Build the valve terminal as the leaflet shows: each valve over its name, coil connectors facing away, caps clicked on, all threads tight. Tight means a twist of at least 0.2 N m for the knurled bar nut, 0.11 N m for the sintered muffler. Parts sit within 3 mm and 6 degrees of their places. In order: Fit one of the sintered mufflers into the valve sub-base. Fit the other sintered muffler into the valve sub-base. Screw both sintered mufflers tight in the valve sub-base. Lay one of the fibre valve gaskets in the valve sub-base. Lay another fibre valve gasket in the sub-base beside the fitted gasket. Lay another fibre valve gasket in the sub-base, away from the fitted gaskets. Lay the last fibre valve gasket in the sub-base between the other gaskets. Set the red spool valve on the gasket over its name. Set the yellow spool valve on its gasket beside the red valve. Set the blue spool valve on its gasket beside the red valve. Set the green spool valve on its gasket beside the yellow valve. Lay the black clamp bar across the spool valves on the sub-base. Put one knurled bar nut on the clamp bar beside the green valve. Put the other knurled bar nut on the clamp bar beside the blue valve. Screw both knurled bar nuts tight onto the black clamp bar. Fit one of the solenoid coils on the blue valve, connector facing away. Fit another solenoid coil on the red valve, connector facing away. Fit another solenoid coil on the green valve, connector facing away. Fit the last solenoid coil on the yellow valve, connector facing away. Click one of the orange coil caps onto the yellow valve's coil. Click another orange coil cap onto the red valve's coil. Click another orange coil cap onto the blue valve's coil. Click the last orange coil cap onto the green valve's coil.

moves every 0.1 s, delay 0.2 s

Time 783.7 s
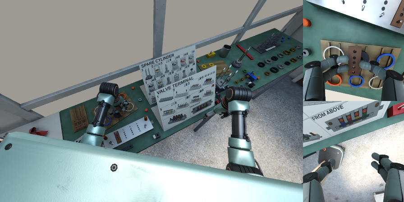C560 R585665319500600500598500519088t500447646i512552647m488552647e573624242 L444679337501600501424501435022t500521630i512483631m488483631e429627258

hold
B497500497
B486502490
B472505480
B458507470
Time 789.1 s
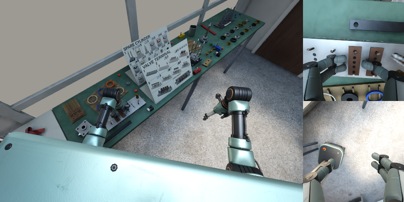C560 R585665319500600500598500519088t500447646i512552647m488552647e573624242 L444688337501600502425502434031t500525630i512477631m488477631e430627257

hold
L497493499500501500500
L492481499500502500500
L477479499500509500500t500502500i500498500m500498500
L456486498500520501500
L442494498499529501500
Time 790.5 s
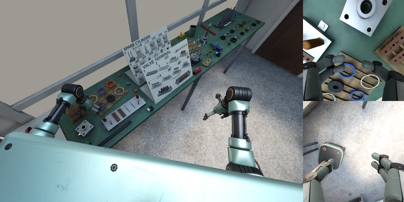C560 R586665319500600500598500519088t500447646i512552647m488552647e574624242 L391681336500600500405500531035t500527630i512475631m488475631e383607257

L459500490500529500500
L474500493500519500500
L490499496500509500500
L499499498
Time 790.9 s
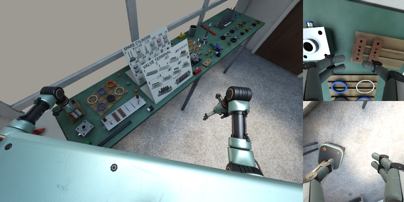C560 R586665319500600500598500519088t500447646i512552647m488552647e574624242 L371682332501600499431501572035t500527630i512475631m488475631e375598257

hold
hold
hold
hold
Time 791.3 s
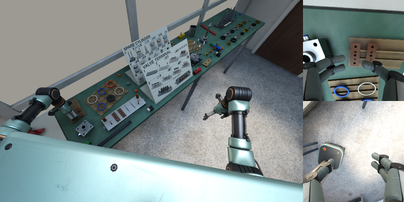C560 R586665319500600500598500519088t500447646i512552647m488552647e574624242 L369682331501600499434501575035t500527630i512475631m488475631e374597257

L502498498
hold
hold
hold
L494506506502500502500
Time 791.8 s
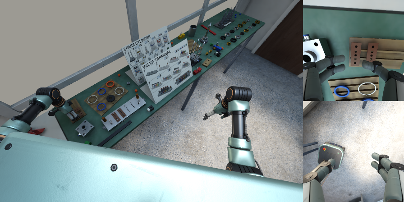C560 R586665319500600500598500519088t500447646i512552647m488552647e574624242 L369682331501600499434501575035t500527630i512475631m488475631e374597256

L488514512504500504500
L489518513504500503500
L492518510502500503500
L496512505501500502500
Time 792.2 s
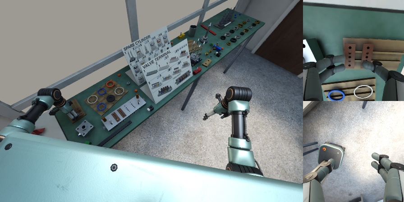C560 R586665319500600500598500519088t500447646i512552647m488552647e574624242 L366687336498600503434496575035t500527630i512475631m488475631e378602260

L499505500
L500500498
L502499496
L503499496
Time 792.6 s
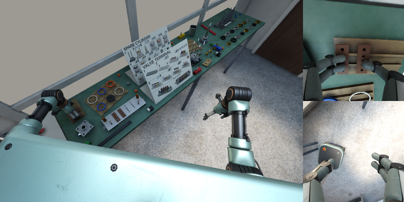C560 R586665319500600500598500519088t500447646i512552647m488552647e574624242 L364691337496600504434495575035t500527630i512475631m488475631e381604261

L502499497m500499500
L501497498
L502495497
L505495491498500498500
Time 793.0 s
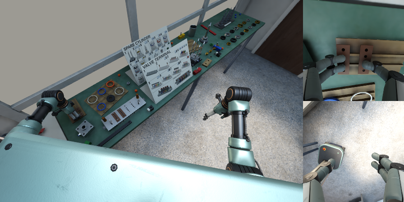C560 R586665319500600500598500519088t500447646i512552647m488552647e574624242 L365691336496600504434494575035t500527630i512475631m488474631e381604260

L509498484495500496500
L509500486496500496500
L507502491
L503503496
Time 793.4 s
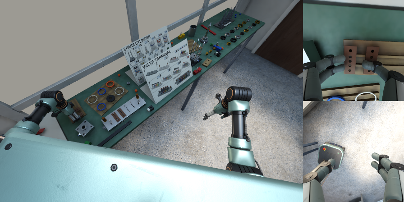C560 R586665319500600500598500519088t500447646i512552647m488552647e574624242 L368690332500600499434500575036t500527630i512475631m488474631e379603258

L502504498t500495500i500505500m500505500
L501504499
L500503499t500495500i500505500m500505500
Li500505500m500505500
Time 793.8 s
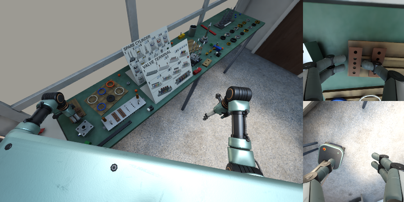C560 R586665319500600500598500519088t500447646i512552647m488552647e574624242 L369692330501600499434501575029t500524630i512478631m488477631e380604258

Lt500498500i500505500m500505500
Lt500502500i500502500m500505500
Lt500501499i500501499m500501499
Lt500498499i500502499m500501499
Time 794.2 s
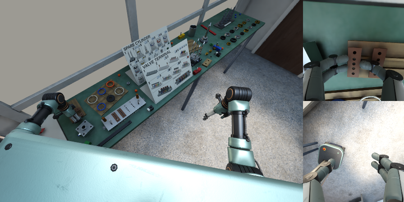C560 R586665319500600500598500519088t500447646i512552647m488552647e574624243 L369693331500600499434501575024t500522630i512482631m488482631e380604258

Lt500497499i500502499
L501498499t500496499i500503499m500502499
L501489499500499500500
L503479499500495500500m500503499
L510471501500480500500t500497499i500503499
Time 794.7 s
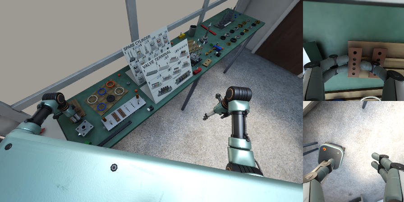C560 R586665319500600500598500519088t500447646i512552647m488552647e574624242 L369692331501600499434501575022t500522629i512483630m488482630e379603258

L517468502500466501500
L521467503500459501500
L523466503500456500500
L523467503500454500500
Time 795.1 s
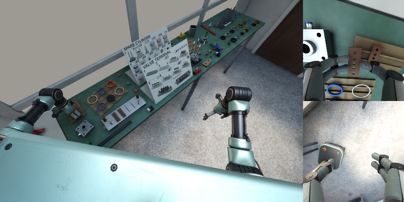C560 R586665319500600500598500519088t500447646i512552647m488552647e574624242 L374680332500600499412500548022t500522629i512483631m488483630e374597256

L524470504500454500500
L526472505500453500500
L530477505500451500500
L534482506500449500500
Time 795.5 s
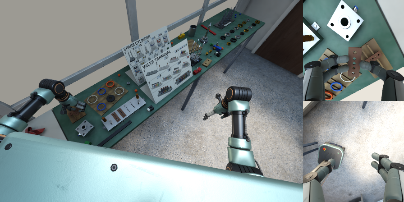C560 R586665319500600500598500519088t500447646i512552647m488552647e574624242 L384667334499600500402499482022t500522629i512483631m488483630e371593257

L538488508500447500500
L541493509500446500500
L543497509501446500500
L544499509501445501500
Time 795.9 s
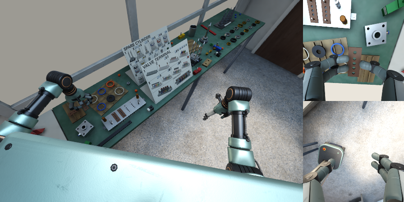C560 R586665319500600500598500519088t500447646i512552647m488552647e574624242 L399661337500600499441499420022t500522629i512483631m488483630e381604261

L544500509500445501500
L543500509500446500500
L543500509501446500500
L542500509501447501500
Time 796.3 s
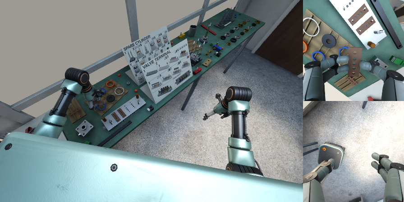C560 R586665319500600500598500519088t500447646i512552647m488552647e574624242 L417660341500600499518499402022t500522629i512483631m488483630e402618266

L542504509500446501500
L541510509500445500500
L538517508501446500500
L537524508501445501500
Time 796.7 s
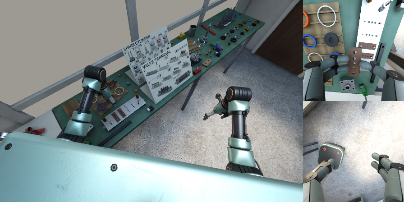C560 R585665319500600500598500519088t500447646i512552647m488552647e573624242 L435662346499600499583500444022t500522629i512483631m488483630e424623271

L535531507501447501500
L534536508501446500500
L529533507501452500500
L524527506501460500500
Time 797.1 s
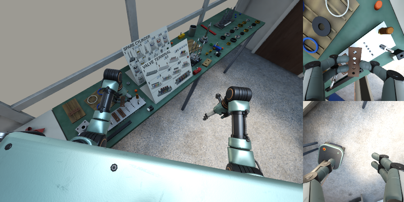C560 R585665319500600500598500519088t500447646i512552647m488552647e573624242 L451674349499600499598501521022t500522629i512483631m488483630e440624272

L515517503501475500500
L505506500501490500500
hold
hold
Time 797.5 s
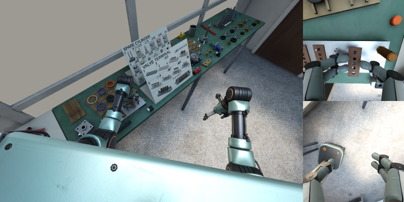C560 R585665319500600500598500519088t500447646i512552647m488552647e573624242 L460684352499600499576502565022t500522629i512483631m488483630e446623274

L499499499500500500500
hold
hold
L499500499
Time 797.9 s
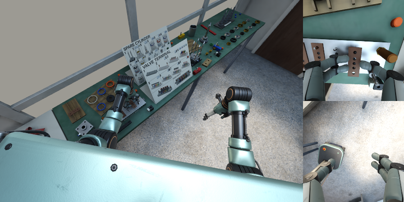C560 R585665319500600500598500519088t500447646i512552647m488552647e573624242 L460684352499600499576501565022t500522629i512483631m488483630e446623274

L499502499499499500500
L499505499
L499507499
L499508499
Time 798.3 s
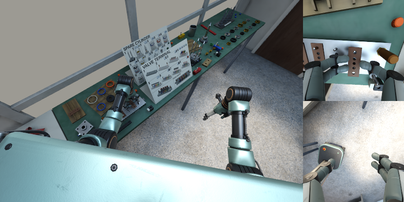C560 R585665319500600500598500519088t500447646i512552647m488552647e573624242 L460685352499600498575502566022t500522629i512483631m488483630e446622275

L499507498
L500504499
hold
hold
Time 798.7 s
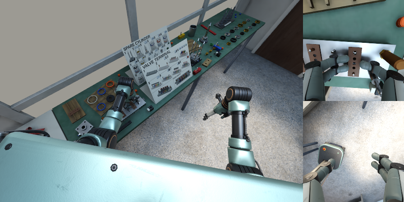C560 R585665319500600500598500519088t500447646i512552647m488552647e573624242 L460688352499600498575502566022t500522629i512483631m488483630e445622275

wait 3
L498499499
hold
hold
Lm500502500
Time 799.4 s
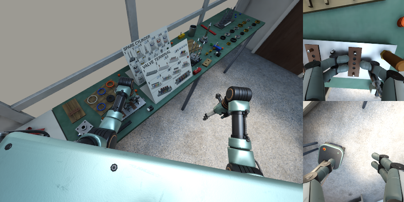C560 R585665319500600500598500519088t500447646i512552647m488552647e573624242 L460689352499600498575502566022t500522629i512483631m488483630e445622275

Lt500498500i500501500m500501500
Lt500501500i500499500m500499500
Lt500502500i500498500m500498500
Lt500504500i500496500m500496500
Lt500503500i500494500m500495500
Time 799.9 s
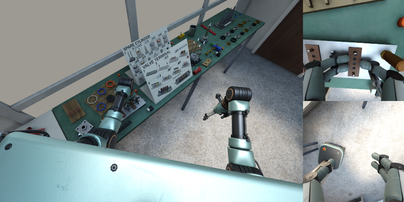C560 R585665319500600500598500519088t500447646i512552647m488552647e573624242 L459689352499600498575502566023t500522629i512483631m488482631e445622275

hold
Lm500497500
Li500499500
Lt500499500
